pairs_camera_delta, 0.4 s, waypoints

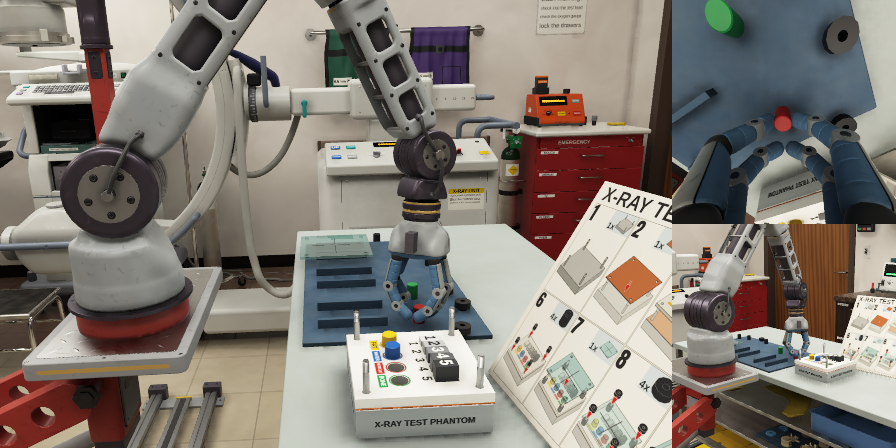R 130 139 881, -2 99 16, 89 9 -44, 16, tips 18 -17 147, 18 15 147, -18 9 145, -18 -8 145. Base. Camera 405, -3 -96 -26

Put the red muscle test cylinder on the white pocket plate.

position x=-2 y=-8 z=-8 grip=-16 thumb thumb_x=+0 thumb_y=+12 thumb_z=-5 index index_x=+0 index_y=-19 index_z=-8 middle middle_x=+0 middle_y=-11 middle_z=-6 ring ring_x=+0 ring_y=+11 ring_z=-6 | base forward=+0 left=+0 turn_left=+0.0
